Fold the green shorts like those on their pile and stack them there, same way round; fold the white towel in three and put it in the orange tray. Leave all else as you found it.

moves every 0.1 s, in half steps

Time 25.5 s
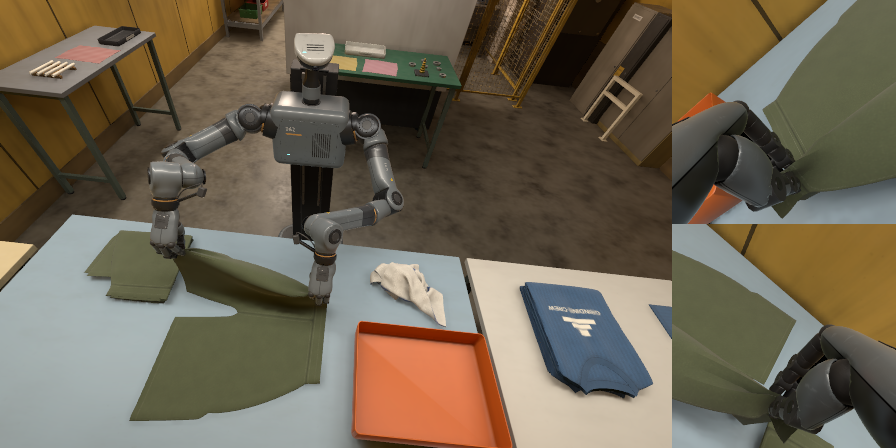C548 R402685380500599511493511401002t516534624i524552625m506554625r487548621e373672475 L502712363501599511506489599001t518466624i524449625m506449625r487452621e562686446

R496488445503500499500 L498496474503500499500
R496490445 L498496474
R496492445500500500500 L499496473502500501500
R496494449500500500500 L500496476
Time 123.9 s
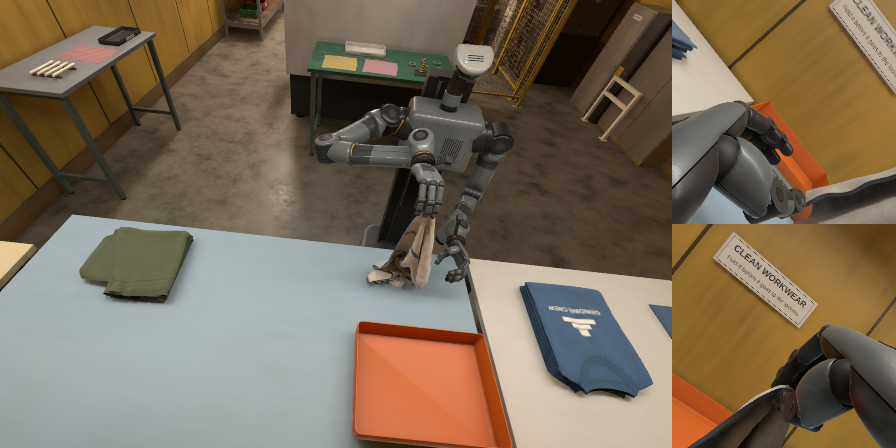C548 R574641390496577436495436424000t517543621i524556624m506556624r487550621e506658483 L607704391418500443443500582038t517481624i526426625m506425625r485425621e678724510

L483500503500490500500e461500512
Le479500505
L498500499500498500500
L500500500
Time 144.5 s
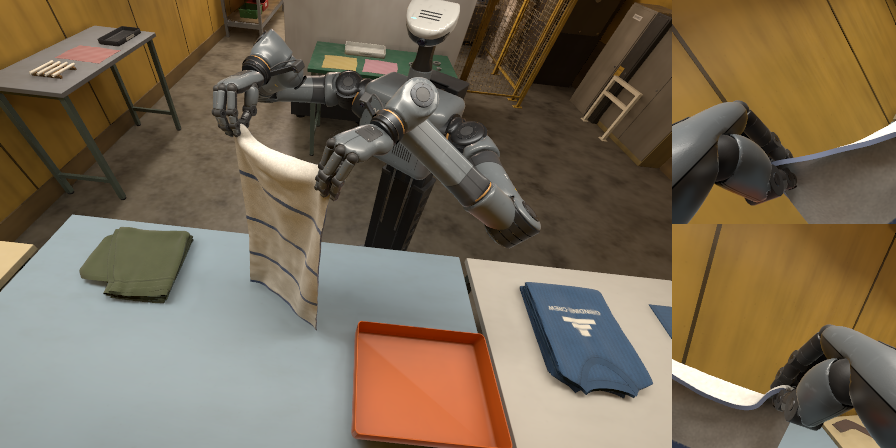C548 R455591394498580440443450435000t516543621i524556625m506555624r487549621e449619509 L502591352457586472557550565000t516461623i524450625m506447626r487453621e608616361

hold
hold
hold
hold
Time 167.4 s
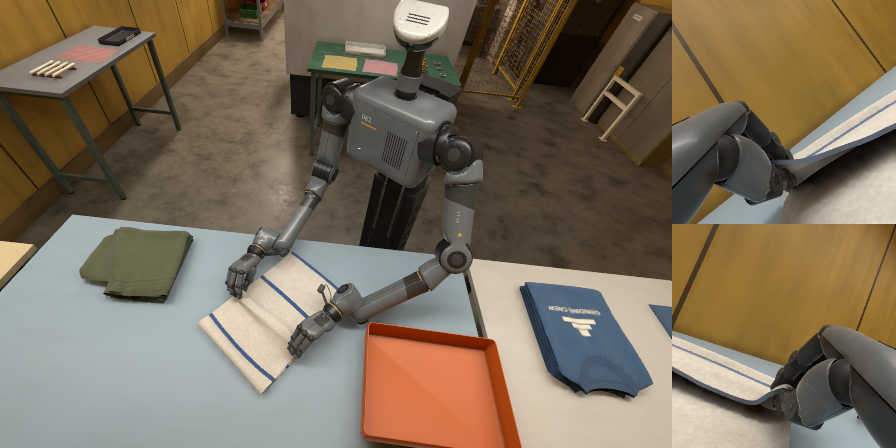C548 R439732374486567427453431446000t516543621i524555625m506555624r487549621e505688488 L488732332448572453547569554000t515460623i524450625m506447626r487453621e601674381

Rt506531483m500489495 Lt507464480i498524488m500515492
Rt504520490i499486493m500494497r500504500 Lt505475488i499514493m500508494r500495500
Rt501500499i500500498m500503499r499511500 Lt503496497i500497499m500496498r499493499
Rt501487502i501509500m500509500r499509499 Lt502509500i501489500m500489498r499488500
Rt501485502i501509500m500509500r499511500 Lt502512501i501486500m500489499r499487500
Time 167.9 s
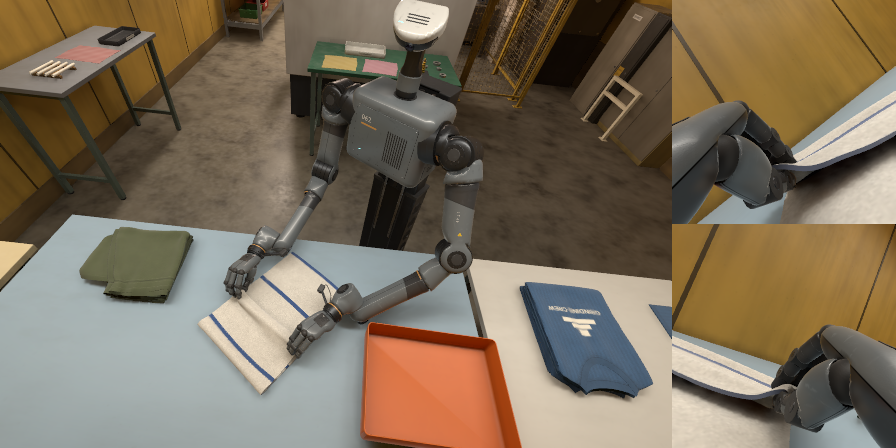C548 R439732374486567427453431446002t517540622i525559624m506559624r486558621e505688488 L488732332448572453547569554001t516461622i524445625m506442624r487445620e601674381

Rt501486502i501508501m500507501 Lt502513502i501487500m500491500
Rt500494501i500503501m500502501 Lt500505501i501494500m500497501
Rt499499500 Li500499500
Ri500499500m500499500 Lt500499500i500502500m500501500
Rt500501500 Lt500499500
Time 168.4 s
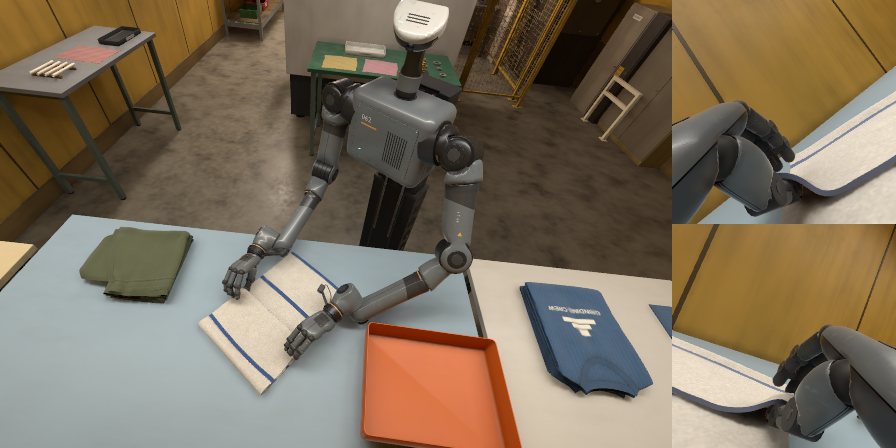C548 R439732374486567427453431446020t517529624i525565625m506565625r486565621e505688488 L488732332448572453547569554019t517471624i525435625m506435625r486436621e601674381

hold
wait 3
R504498505 L506500506
R509498511 L511500512
R517498518503502499500 L517498518503500499500
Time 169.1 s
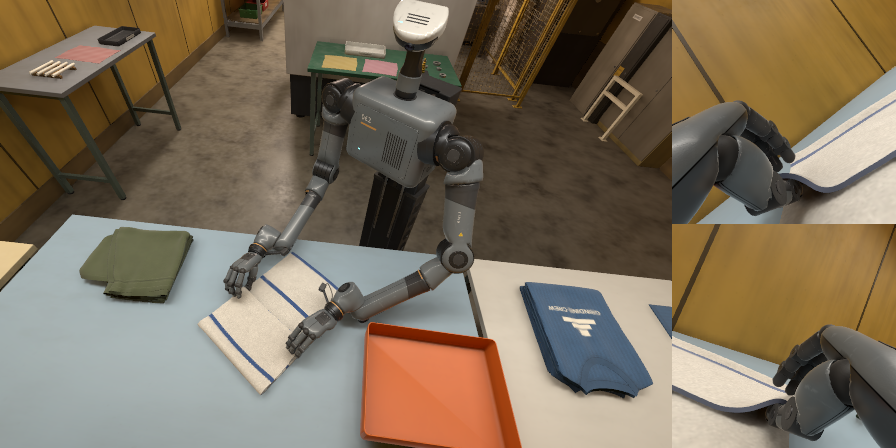C548 R440731376486567427453431445020t517529624i525565625m506565625r486565621e506688490 L489732334448572454548569554019t517471624i525435625m506435625r486436621e603674381

R520498523 L522496522
R523494527504502501500 L525494527502500497500
R524494528506504499500 L526494530
R525490527508504498500 L524490528503498495500e532498510
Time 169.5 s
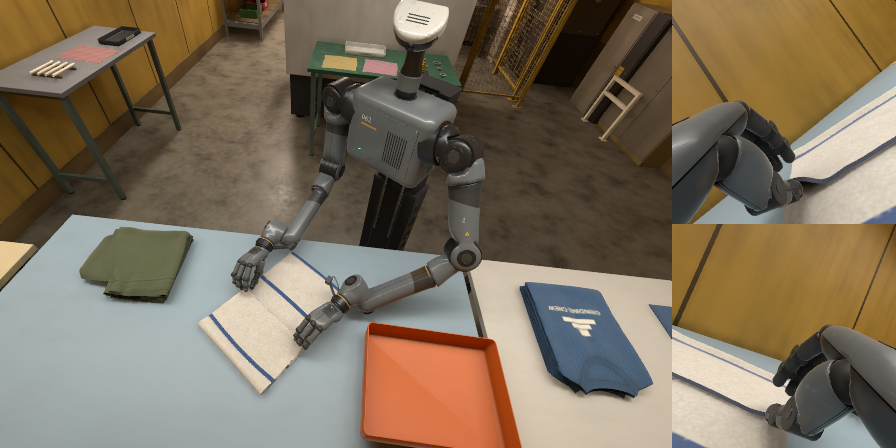C548 R446730382485570430451433444020t517529624i525565625m506565625r486565621e511689496 L494730340450574455549567556019t517471624i525435625m506435625r486436621e610675384

R527488525511504498500 L521490526508498491500
R523486523517504497500 L519488525511498488500
R522484522521506495500 L519484525510498485500
R523478520521506495500e498498535 L518478524511496483500
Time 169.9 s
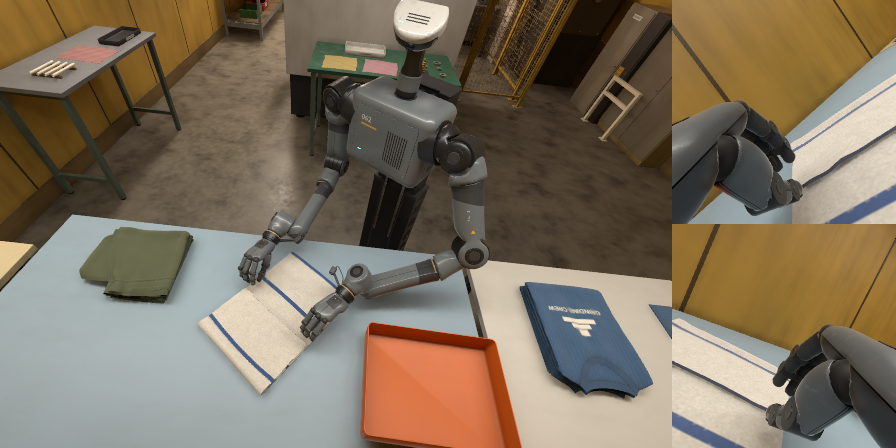C548 R451727387485579441447443438020t517529624i525565625m506565625r486565621e516688503 L499727346458582460554558562019t517471624i525435625m506435625r486436621e616675386

R523476520522506496500e490498537 L515474524513496485500
R520472516522506496500e482498531 L515474524511498483500
R522470515521506495500e471496529 L514472522511498483500
R518472512519506493500e463494526 L511472519511498483500
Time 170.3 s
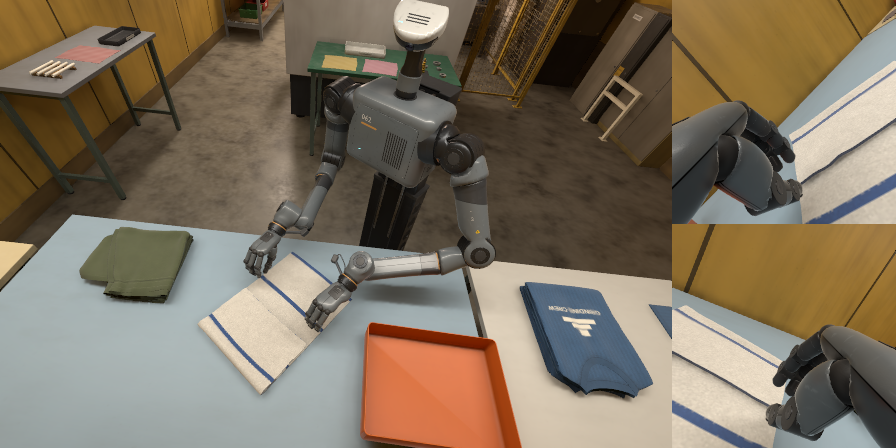C548 R456721391485588455442455432020t517529624i525565625m506565625r486565621e512688510 L503721351469589468559545567019t517471624i525435625m506435625r486436621e620673386

R515474510518506495500e468496515 L508474517509498487500
R512480508514504497500 L504480512507498490500
R508486506508502498500 L504486508506498492500
R504492501
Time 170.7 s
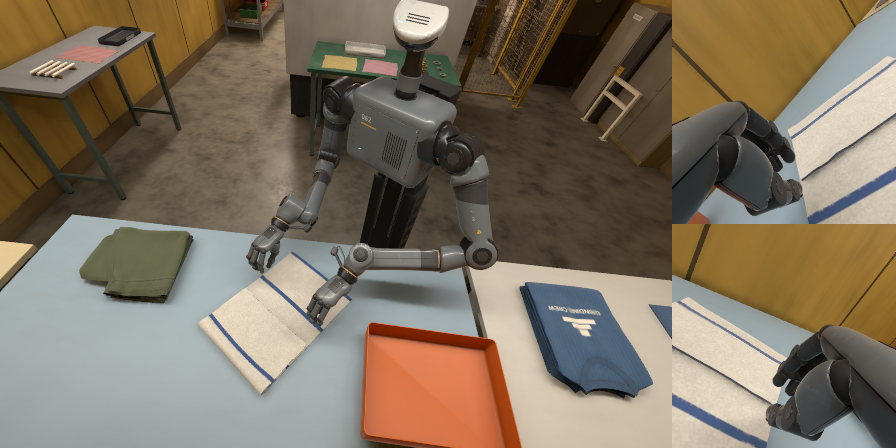C548 R458718393486592463439462430020t517529624i525565625m506565625r486565621e508687512 L504718354476593472561537570019t517471624i525435625m506435625r486436621e620672384

hold
R500500500
hold
L500498500
hold
R502496504503500499500t500495500i500505500m500505500r500505500 L502496504501500498500t500505500i500495500m500495500r499494500
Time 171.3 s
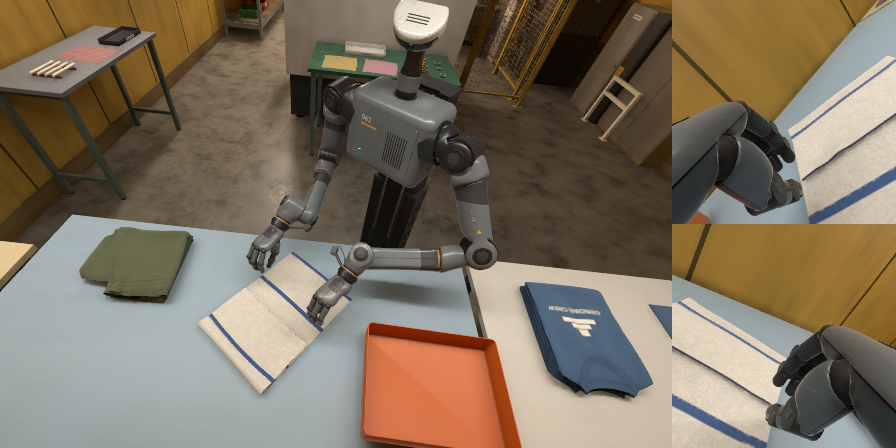C548 R458717393486592463439462430020t517529624i525565625m506565625r486565621e508687512 L504717353476593472561537570019t517471624i525435625m506435625r486436621e620672384

R507490507507500497500t500489500i501511500m500511500r499511500 L506490509504500498500t500511500i501489500m500490500r499489500
R516482516511500495500t500488500i501512500m500512500r499511500 L512482518508500496500t500512500i501488500m500488500r499488500
R526474522513502495500r499508500 L520476528511500491500
R533468530519502493500 L525468538513500487500e512484486
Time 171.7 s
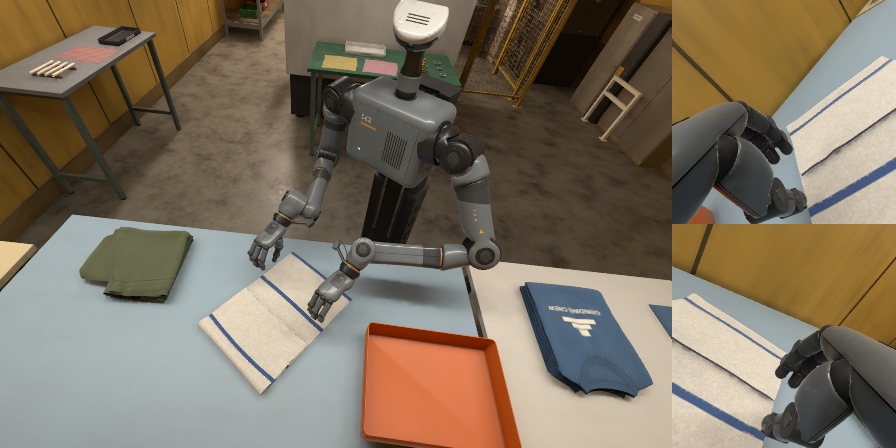C548 R461714397488594469438469428043t517517624i526577625m506577625r485577621e507687513 L507714357479595477562531572043t517483624i526423625m506423625r485423621e622670383

R537462535523500491500 L529462543516500484500
R539458536524500490500 L530458545518500483500
R539458536526502491500 L529458543518500483500
R537462535524502492500 L527462542518500483500
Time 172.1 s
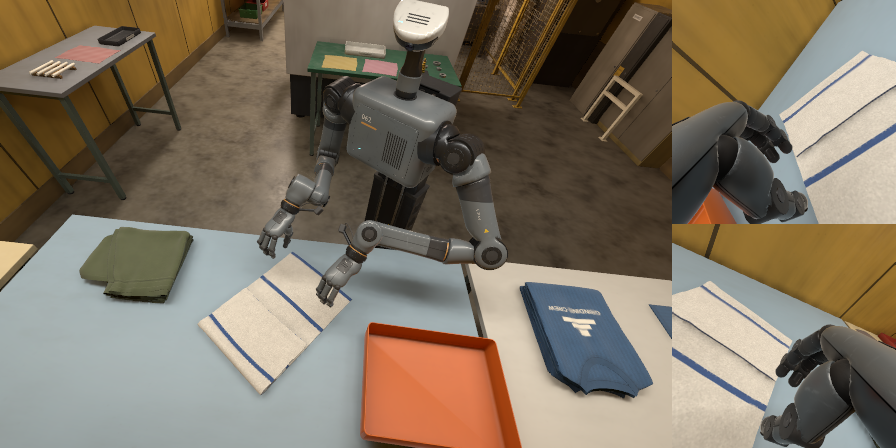C548 R470706405495599486436486425045t517516624i526578625m506578625r485578621e507687513 L513705367490599489565515575045t517484624i526422625m506422625r485422621e624667381

R535464531522500493500 L526464537517500485500
R528470523517500492500 L520470531512500489500
R519480518513502495500 L514478522508500491500
R512488511509500497500 L508488513506500494500
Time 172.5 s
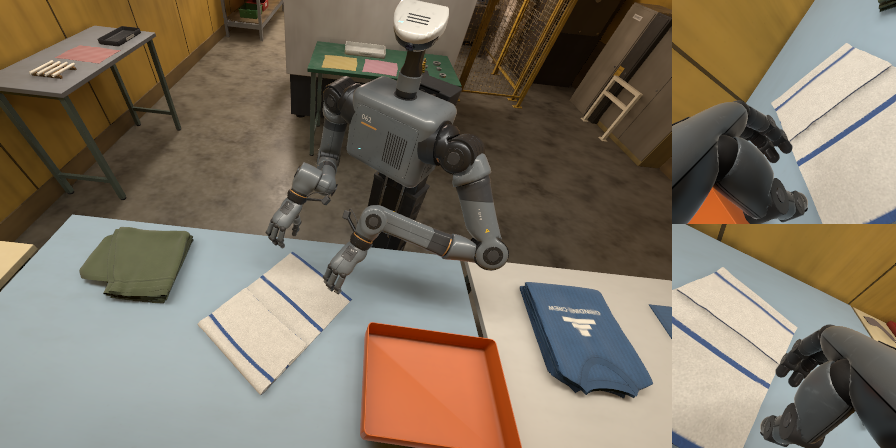C548 R476699411499600499435499424045t517516624i526578625m506578625r485578621e508688510 L518699374499600499566502576045t517484624i526422625m506422625r485422621e624667380

R505494503504500498500
hold
hold
hold
hold
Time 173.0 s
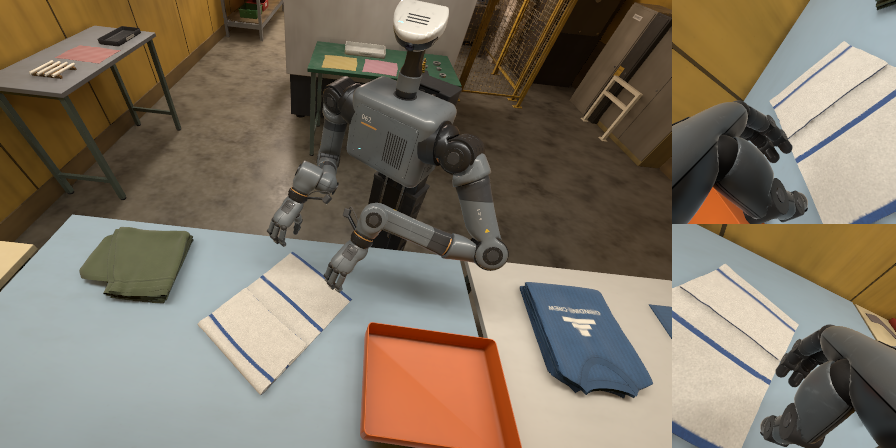C548 R477699411500600500435500424045t517516624i526578625m506578625r485578621e508688509 L519699375500600500566500575045t517484624i526422625m506422625r485422621e623667380

R500508500e493508503 L500506500e499504494
R500522500e493520503 L500520500e499516494
R500534500e499534502 L500534500e499532497
R500546500e502540504 L500546500e502542501
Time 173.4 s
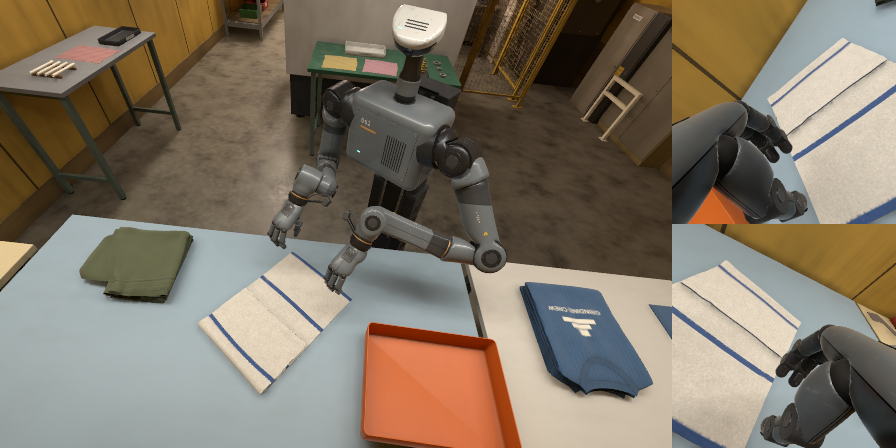C548 R477703411500600500435500424045t517516624i526578625m506578625r485578621e507692509 L519703375500600500566500575045t517484624i526422625m506422625r485422621e623670379

R500552500e501542506 L500552500e501544503
R500546500e501542503 L500548500e501544503
R499544502e502542501 L500544500e500542500
R499540502e500542500 L500540500e498542499
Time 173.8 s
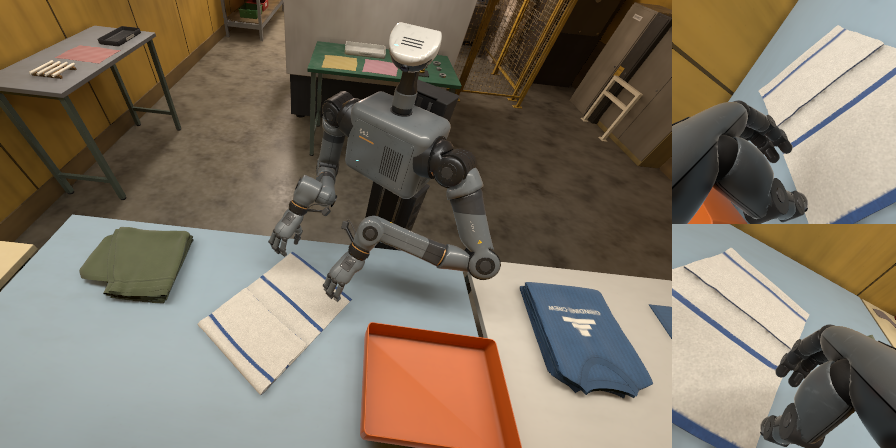C548 R477714411500600500435500424045t517516624i526578625m506578625r485578621e507701510 L519714375500600500566500575045t517484624i526422625m506422625r485422621e624680380

R500542500e500542500 L500542500e500542500
R500542500e500542500 L500542500e500542500
R500542500e500542500 L502540501e500542500
R500540500e498542499 L502540501e498542499
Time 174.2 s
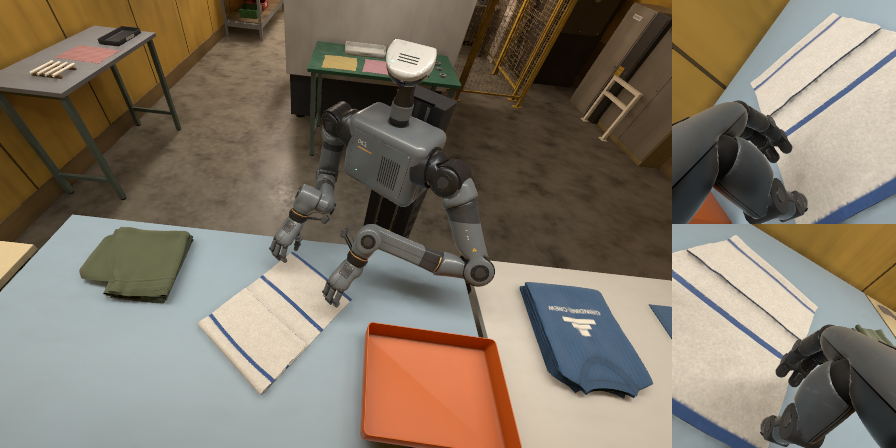C548 R477723411500600500435500424045t517516624i526578625m506578625r485578621e507710510 L519723375500600500566500575045t517484624i526422625m506422625r485422621e624689380

R500534500e499542497 L500536500e497542498
R500526500e497540493 L500526500e495538497
R500512500 L500510500
L500502500
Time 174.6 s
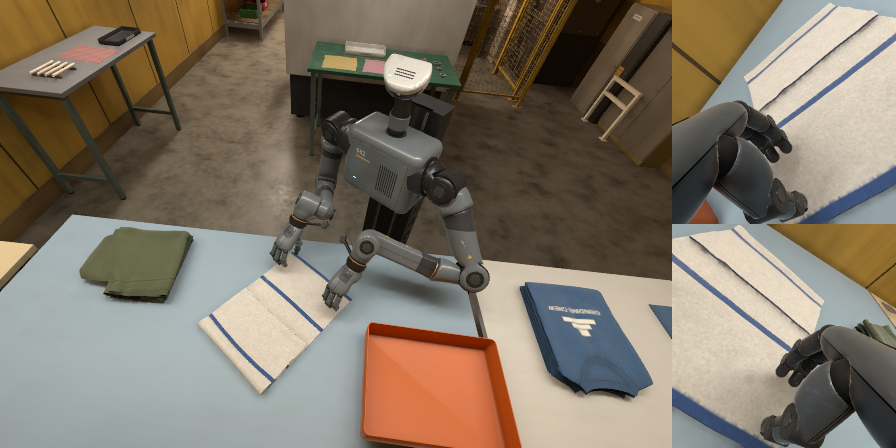C548 R477729411500600500435500424045t517516624i526578625m506578625r485578621e507718509 L519728375500600500566500576045t517484624i526422625m506422625r485422621e623697379

hold
hold
hold
R502504501 L502504501
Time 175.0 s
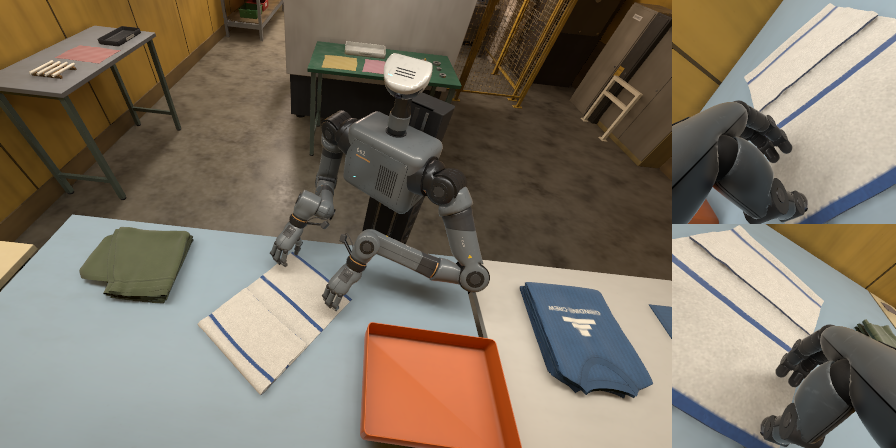C548 R477729411500600500435500424045t517516624i526578625m506578625r485578621e507718509 L519728375500600500566500575045t517484624i526422625m506422625r485422621e623696379

R503506502 L503506502
R505508503 L505510503
R507512504 L505512503
R507514504 L505514503
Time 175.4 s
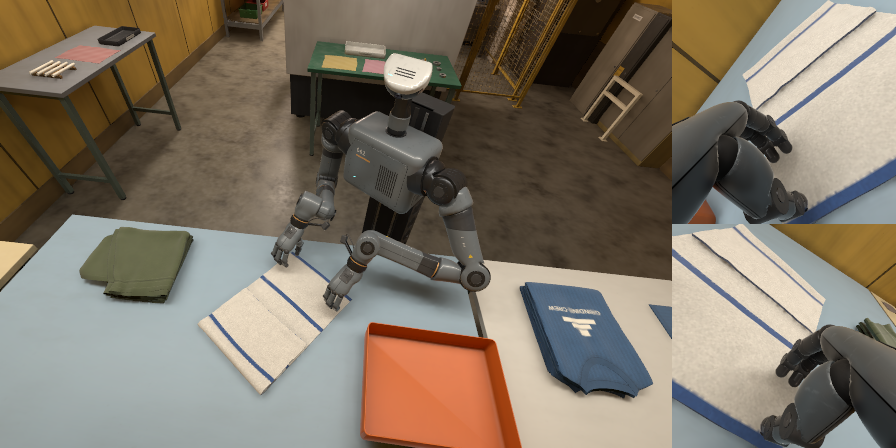C548 R478730412500600500435500424045t517516624i526578625m506578625r485578621e508717511 L520730376499600500566500575045t517484624i526422625m506422625r485422621e625696380

R507514504 L507514504
R505510503 L508510503499500497500
R503506502 L504508501
L502504501500500500500
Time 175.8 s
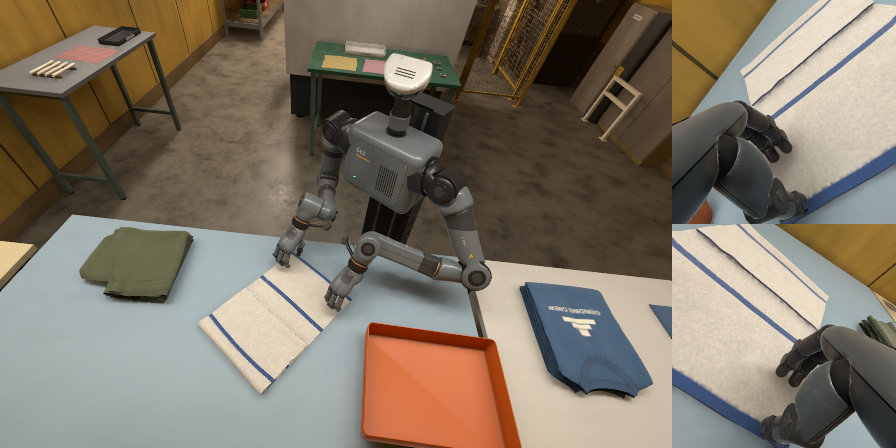C548 R479732413500600500435500424045t517516624i526578625m506578625r485578621e509717513 L521733376501600500566500575045t517484624i526422625m506422625r485422621e626696381

R500502500
L500500500
hold
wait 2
R500502500 L500502500
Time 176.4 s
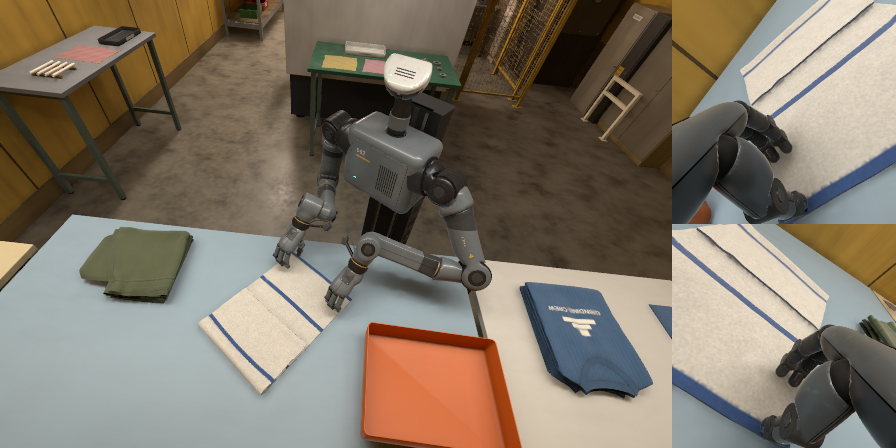C548 R479733413500600500435500424045t517516624i526578625m506578625r485578621e509717513 L521733376500600500566500576045t517484624i526422625m506422625r485422621e626696381

R500506500 L500506500
R500508500 L500508500
R500508500 L499508502
R500510500 L499510502
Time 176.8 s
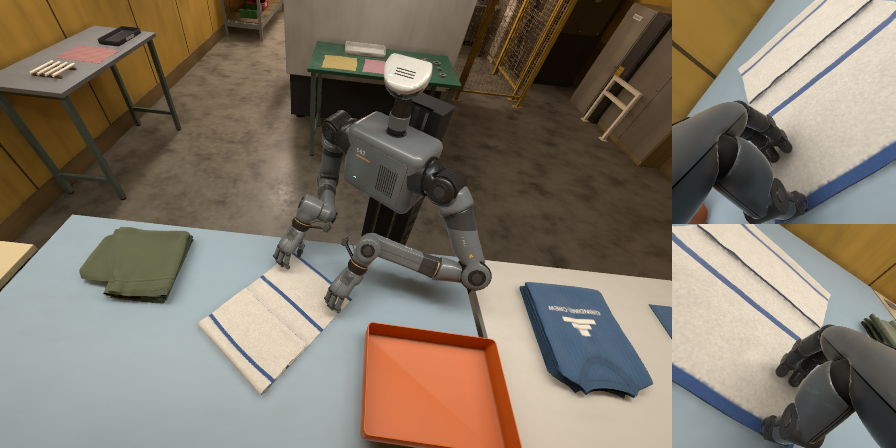C548 R479734413500600500435501424045t517516624i526578625m506578625r485578621e509717513 L521735376500600500566500575045t517484624i526422625m506422625r485422621e626697381

R500510500 L500510500
R500508500 L501508498
R500500500 L500500500
hold
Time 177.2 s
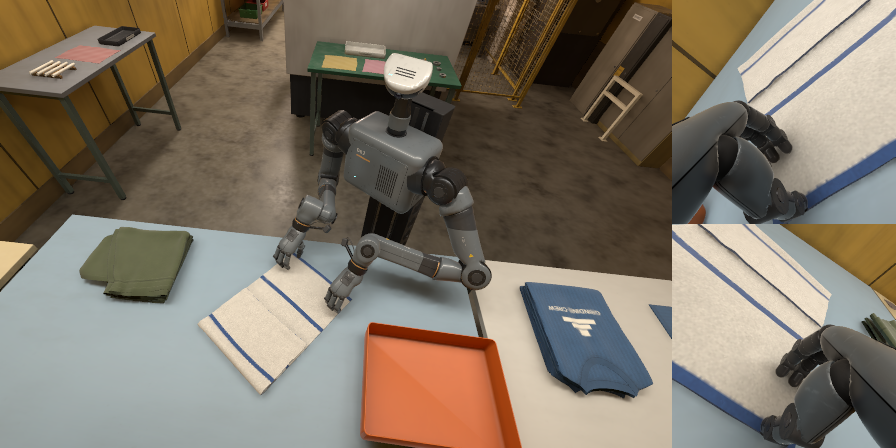C548 R479735413500600500435500424045t517516624i526578625m506578625r485578621e509717514 L521735377500600500566500575045t517484624i526422625m506422625r485422621e626697382

Lt500501499
hold
Rm500501500
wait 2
R500502500i500500499 L501502498
R500504500 L501504498i500499500
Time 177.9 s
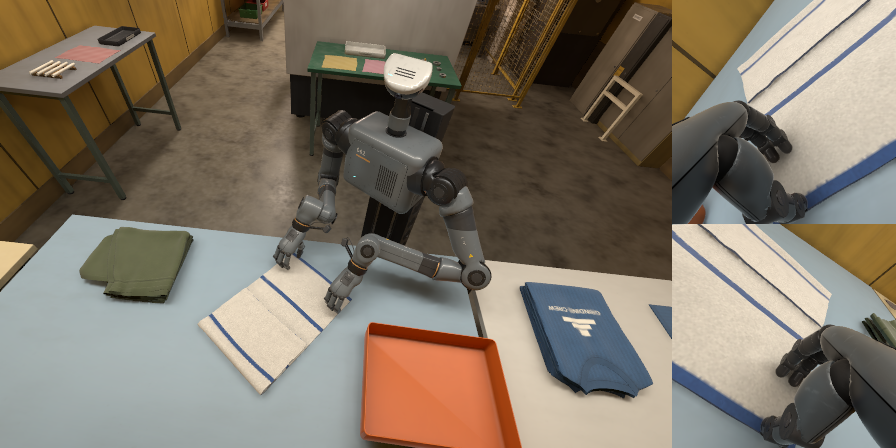C548 R479735413500600500435500424046t517516624i526578625m506578625r485578621e509717514 L521735376500600500566500575046t517485623i526422625m506422625r485422621e626697382

R500506500 L500506500
Lt500499501
R500506500 L500506500
Ri500499501 Lm500499500
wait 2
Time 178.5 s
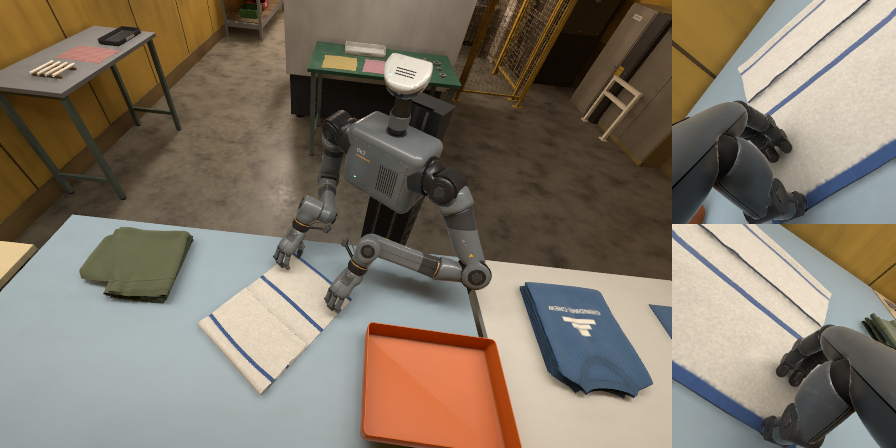C548 R479735413500600500435500424046t517516624i526578625m506578624r485578621e509717514 L521735376500600500566500576045t517484624i526422625m506422624r485422621e626697382

Rt500504500i500496500m500496500r500496500 Lt500495500i500504500m500504500r500504500
R497508498t500505500i499495500m500495500r500495500 L498506496i500505500
R496508495i499494500r500495500 L496508495t500495499m500504500r500505500
R496506495t500504500i499494500m500495500r500495500 L496508495t500495499i500505500m500504500r500504500
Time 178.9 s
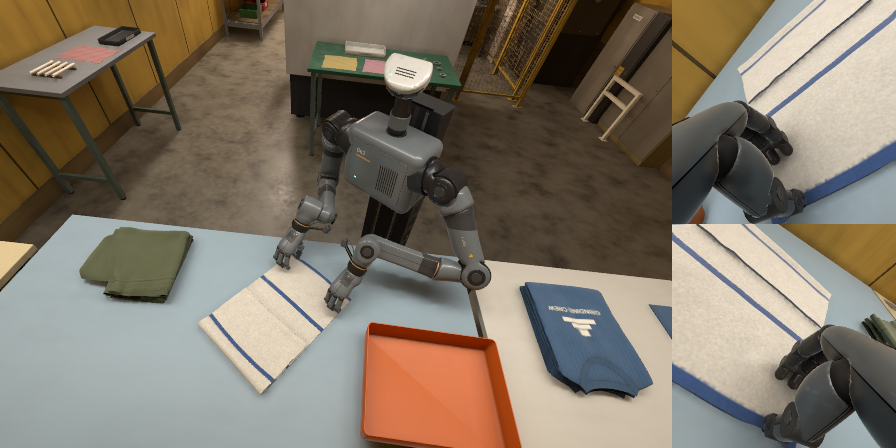C548 R478735412500600500435500424038t517519624i526573625m506573624r485573621e509717514 L520735376500600500566500576037t517480623i526426625m506426624r485427621e626697382

R495506497t500504500i499494500m500496500r500495500 L496506495i500505500m500504500r500504500
R495508497t500504500i499494500m500496501r500495500 L496506495t500497500m500504500r500504500
R496508495t500505500i499494500m500496501r500495500 L496506495t500497500i500505500m500504500r500504500
R496508495t500505500i499493500m500495500r500495500 L496506495t500497500i500504500m500504500r500504500
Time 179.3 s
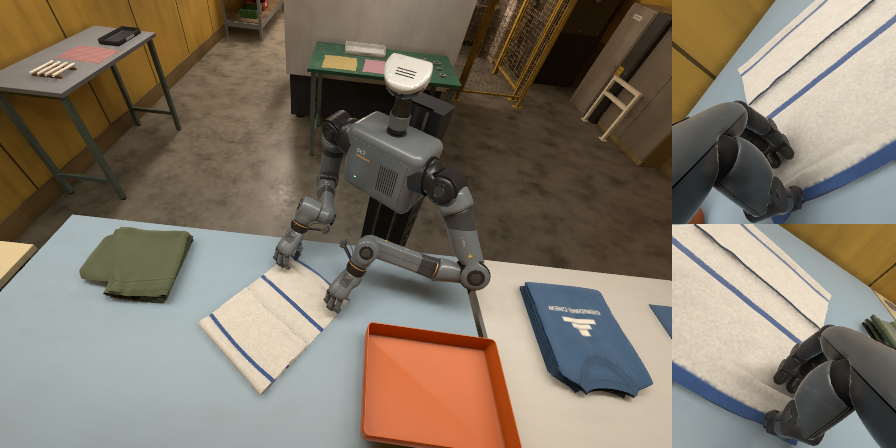C548 R478735411500600500434500424028t517523624i525567625m506568625r486566621e508717512 L520735375500600500566500576028t517477623i525432625m506431624r486432621e625697381

R496508495t500505500i499493500m500495500r500495500 L496508495t500497500i500504500m500504500r500504500
R495506497t500505500i499493499m500495500r500495500 L496508495t500496500i500505500m500504500r500504500
R495506497t500505500i499492499m500495500r500495500 L496506495m500504500r500504500
R496508495t500506500i499493500m500495500r500495500 L496508495t500496500i500504500m500503501r500504500
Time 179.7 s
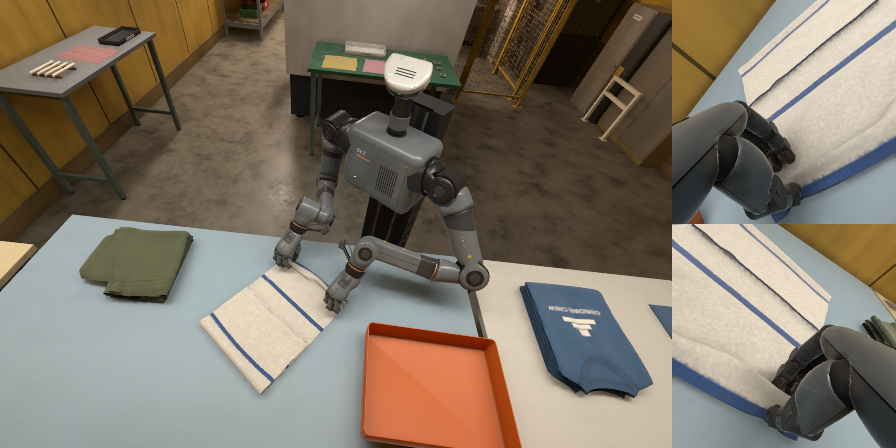C548 R477735410500600500435500424016t517528624i525559625m506561624r486560621e508717511 L519735374500600500566500575020t517474623i525437624m506436624r486437621e624697381

R496508495t500506500i499494500m500495500r500495500 L497508493t500496500i500504500m500503501r500504500
R495508497t500507499i499493499m500495500r500495500 L497508493t500496500i500504500m500504500r500504500
R495508497t500507499i499493499m500495500r500495500 L497508493t500496500i500504500m500504500r500504500
R496508495t500507499i499493499m500495500r500495500 L497508493t500495500i500504500m500504500r500504500
